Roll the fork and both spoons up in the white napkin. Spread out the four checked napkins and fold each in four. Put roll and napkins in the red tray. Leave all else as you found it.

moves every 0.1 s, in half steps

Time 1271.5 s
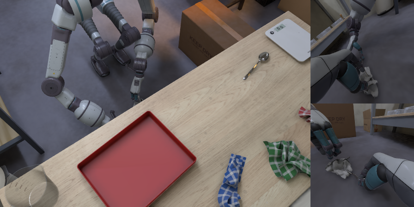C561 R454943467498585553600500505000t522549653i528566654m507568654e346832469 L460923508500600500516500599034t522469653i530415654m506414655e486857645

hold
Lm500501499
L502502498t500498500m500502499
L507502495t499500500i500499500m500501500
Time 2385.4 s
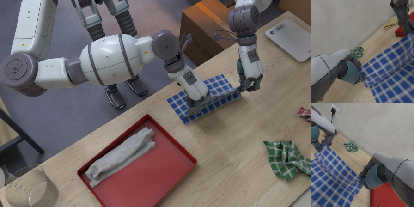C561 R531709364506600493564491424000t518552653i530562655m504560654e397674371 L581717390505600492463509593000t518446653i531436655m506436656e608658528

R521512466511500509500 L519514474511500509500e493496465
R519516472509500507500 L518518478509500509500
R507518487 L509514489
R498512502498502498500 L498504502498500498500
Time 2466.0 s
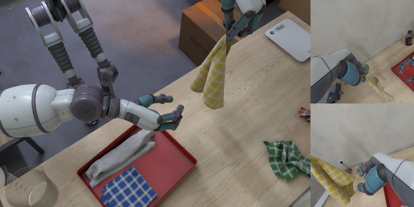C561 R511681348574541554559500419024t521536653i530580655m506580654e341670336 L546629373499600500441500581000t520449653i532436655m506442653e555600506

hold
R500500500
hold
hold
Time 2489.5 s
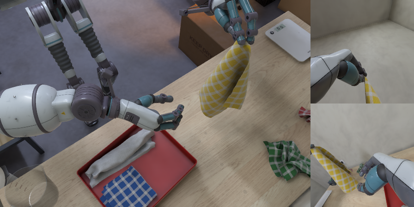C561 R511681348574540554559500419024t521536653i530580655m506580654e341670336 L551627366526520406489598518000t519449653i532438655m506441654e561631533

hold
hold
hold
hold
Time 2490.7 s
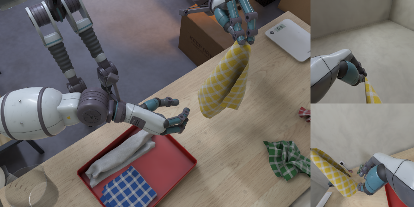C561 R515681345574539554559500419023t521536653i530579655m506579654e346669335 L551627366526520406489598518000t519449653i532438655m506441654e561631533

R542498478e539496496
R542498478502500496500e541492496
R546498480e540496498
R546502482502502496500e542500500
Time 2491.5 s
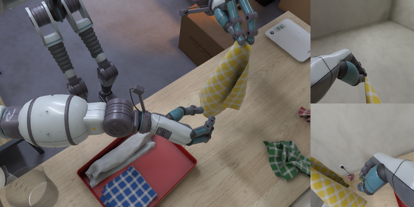C561 R534681338576535556559500419023t521536653i530579655m506579654e363668334 L551627366526520406489598518000t519449653i532438655m506441654e561631533

R535504507
R537510514502502496500
R539512514
R539514518502500498500
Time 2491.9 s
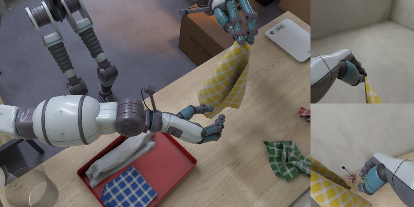C561 R541682340576532556559500419023t521536653i530579655m506579654e371673336 L551627366526520406489598518000t519449653i532438655m506441654e561631533

R536512519502500498500
R526510527500506498500
R515508534500512498500
R502508538500518500500
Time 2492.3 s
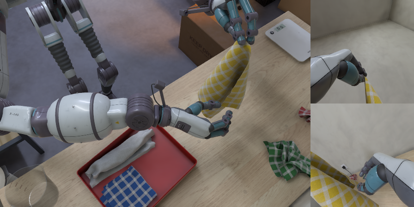C561 R548684346579531553556500417022t521536653i530579655m506579654e376683340 L552628366526521406489598518000t519449653i532438655m506441654e561631533

R494502540500522500500e508592541
R494500526500516498500e503560528
R497498510500508498500
hold
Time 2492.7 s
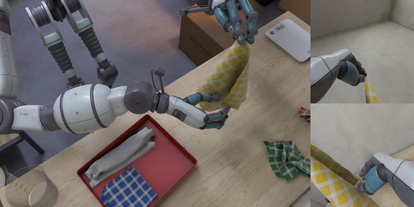C561 R547685351584531545547500412022t521536653i530579655m506579654e378695346 L551627366526520406489598518000t519449653i532438655m506441654e561631533

hold
hold
hold
hold
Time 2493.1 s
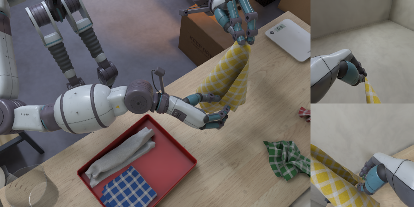C561 R547685351584531544547500412022t521536653i530579655m506579654e378695346 L551627366526520406489598518000t519449653i532438655m506441654e561631533

hold
hold
hold
hold
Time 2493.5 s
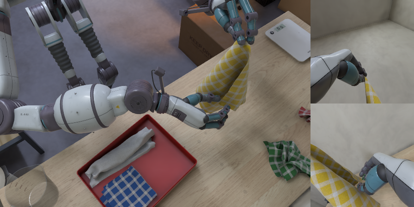C561 R547685351584531544547500412022t521536653i530579655m506579654e378695346 L551627366526520406489598518000t519449653i532438655m506441654e561631533

hold
hold
hold
hold
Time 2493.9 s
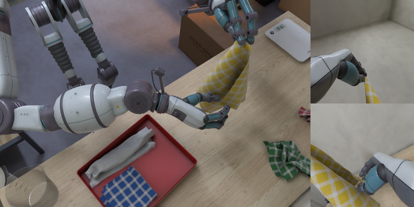C561 R547685351584531544547500412022t521536653i530579655m506579654e378695346 L551627366526520406489598518000t519449653i532438655m506441654e561631533

hold
hold
hold
hold
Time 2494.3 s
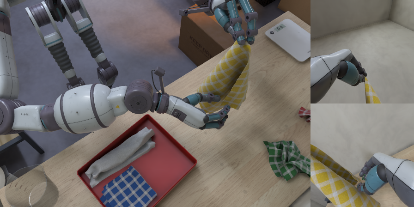C561 R547685351584531544547500412022t521536653i530579655m506579654e378695346 L551627366526520406489598518000t519449653i532438655m506441654e561631533

hold
hold
hold
hold
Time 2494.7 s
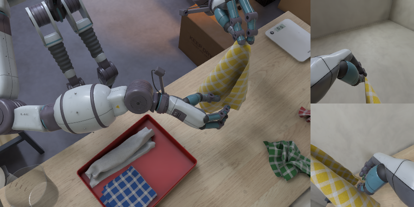C561 R547685351584531544547500412022t521536653i530579655m506579654e378695346 L551627366526520406489598518000t519449653i532438655m506441654e561631533

hold
hold
hold
hold
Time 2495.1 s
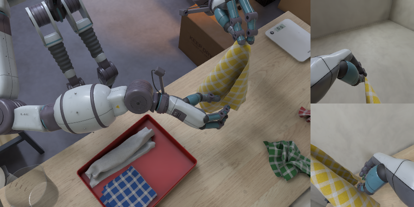C561 R547685351584531544547500412022t521536653i530579655m506579654e378695346 L551627366526520406489598518000t519449653i532438655m506441654e561631533

hold
hold
hold
hold
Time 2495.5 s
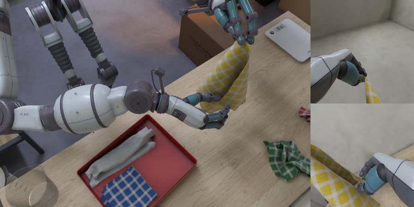C561 R547685351584531544547500412022t521536653i530579655m506579654e378695346 L551627366526520406489598518000t519449653i532438655m506441654e561631533

hold
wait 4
R502500504500506500500
R503500508500512500500
R505502515500516500500
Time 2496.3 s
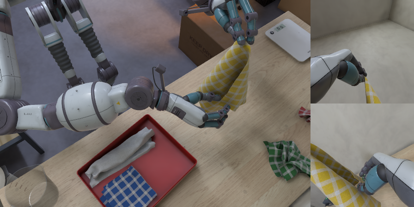C561 R547685352586531541543500410022t521536653i530579655m506579654e379698348 L551627366526520406489598518000t519449653i532438655m506441654e561631533

R505502515500520500500
R507502515500524500500
R507500515500528500500
R507500515500528500500e537540538
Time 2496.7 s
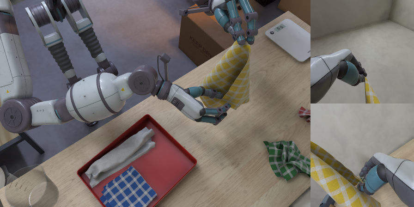C561 R549685354591531527528500404022t521536653i530579655m506579654e384708355 L551627366526520406489598518000t519449653i532438655m506441654e561631533

R507500513500526500500
R509500509500526498500
R509502507500526500500
R510502505500526500500
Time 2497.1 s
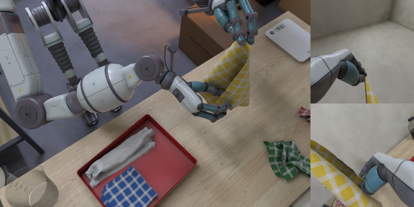C561 R550685355595531508508500400022t521536653i530579655m506579654e392715362 L551627366526520406489598518000t519449653i532438655m506441654e561631533

R510498501500526500500e543514532
R510502501500522500500e538510526
R508500499500518500500e530506519
hold
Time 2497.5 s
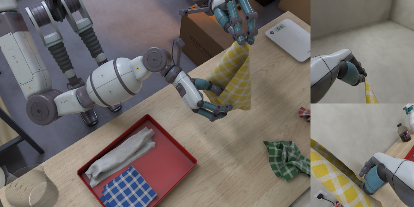C561 R552685354595531495495500400022t521536653i530579655m506579654e399717368 L552628366526520406489598518000t519449653i532438655m506441654e561631533

R502498500500504500500
hold
hold
hold
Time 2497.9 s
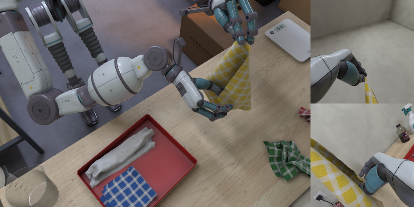C561 R552685354595531494493500400022t521536653i530579655m506579654e400717368 L551627366526520406489598518000t519449653i532438655m506441654e561631533

hold
hold
hold
hold
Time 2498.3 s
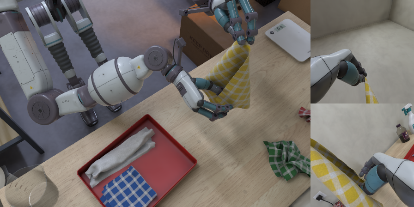C561 R552685354595531494493500400022t521536653i530579655m506579654e400717368 L551627366526520406489598518000t519449653i532438655m506441654e561631533

hold
hold
hold
hold
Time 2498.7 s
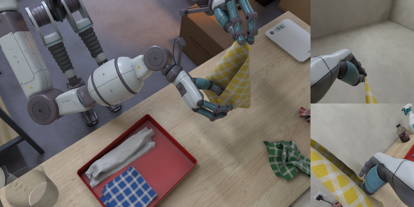C561 R552685354595531494493500400022t521536653i530579655m506579654e400717368 L551627366526520406489598518000t519449653i532438655m506441654e561631533

hold
hold
hold
hold
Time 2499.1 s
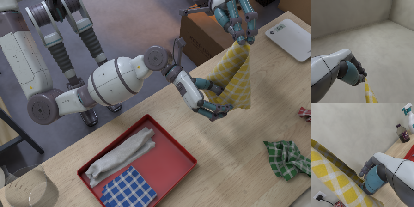C561 R552685354595531494493500400022t521536653i530579655m506579654e400717368 L551627366526520406489598518000t519449653i532438655m506441654e561631533

hold
hold
hold
hold
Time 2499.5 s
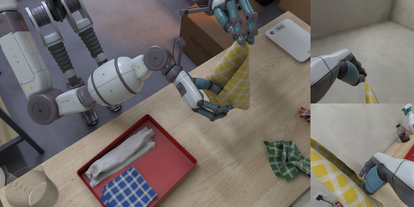C561 R552685354595531494493500400022t521536653i530579655m506579654e400717368 L551627366526520406489598518000t519449653i532438655m506441654e561631533

hold
hold
hold
hold
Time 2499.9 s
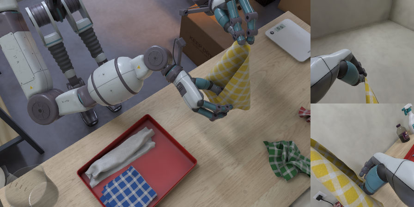C561 R552685354595531494493500400022t521536653i530579655m506579654e400717368 L551627366526520406489598518000t519449653i532438655m506441654e561631533

hold
hold
hold
hold
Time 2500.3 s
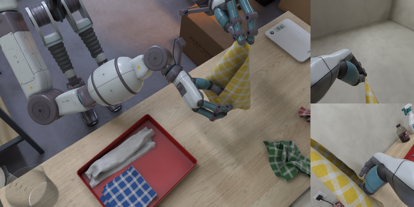C561 R552685354595531494493500400022t521536653i530579655m506579654e400717368 L551627366526520406489598518000t519449653i532438655m506441654e561631533

hold
hold
hold
hold
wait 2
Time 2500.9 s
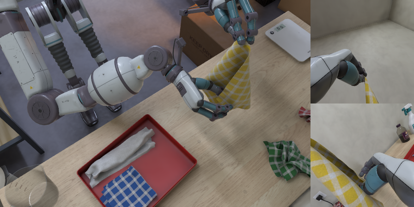C561 R552685354595531494493500400022t521536653i530579655m506579654e400717368 L551627366526520406489598518000t519449653i532438655m506441654e561631533

hold
hold
hold
hold
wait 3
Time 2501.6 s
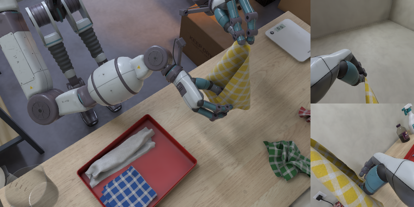C561 R552685354595531494493500400022t521536653i530579655m506579654e400717368 L551627366526520406489598518000t519449653i532438655m506441654e561631533

hold
hold
hold
hold
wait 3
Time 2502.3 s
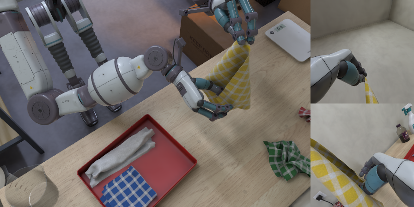C561 R552685354595531494493500400022t521536653i530579655m506579654e400717368 L551627366526520406489598518000t519449653i532438655m506441654e561631533

hold
Rt500503500i500495500m500497500
Rt500505500i500494500m500495500
Rt500505500i500493500
Rt500505500i500493500m500495500
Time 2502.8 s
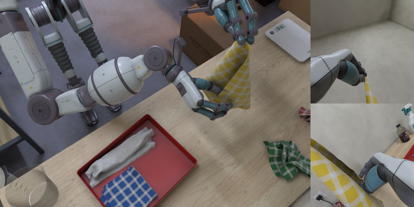C561 R552685354595531494493500400013t521541653i530574655m506575654e400717368 L551627366526520406489598518000t519449653i532438655m506441654e561631533

Rt500504500i500493499m500495500
Rt500504500i500493499m500495500
Rt500505500i500494500m500495500
Rt500505500m500495500
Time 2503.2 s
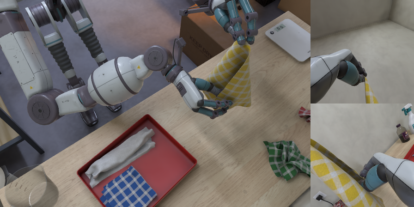C561 R552685354595531494493500400000t521546653i530565655m506568654e400717368 L551627366526520406489598518000t519449653i532438655m506441654e561631533

Rt500505500i500495499m500495500
Rt500506500m500495500
Rt500507499m500495500
Rt501509497i499493498m500498499
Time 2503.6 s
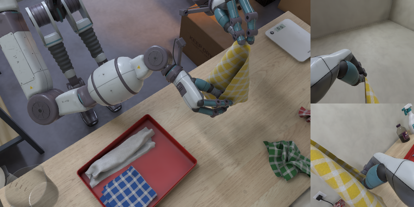C561 R552685354595531494493500400000t521548654i530565655m506564655e400717368 L551627366526520406489598518000t519449653i532438655m506441654e561631533

Rt503522492i499483494m500493496
Rt504534485i498476489m501490494
R498500500t505537483i498475488m501489494
hold
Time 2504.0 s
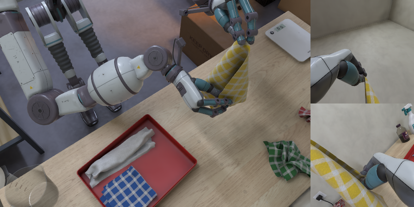C561 R552685354595531494493500400000t520550653i531562655m505563654e400717368 L551627366526520406489598518000t519449653i532438655m506441654e561631533

R498502502t505535484
hold
R498500502
R498500502
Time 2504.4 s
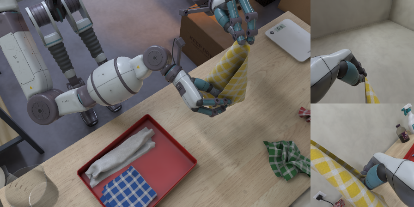C561 R552685355595531494493500400000t520550653i530562655m505563654e400718368 L551627366526520406489598518000t519449653i532438655m506441654e561631533

R498500502
R498500502
R498500500
R498502500
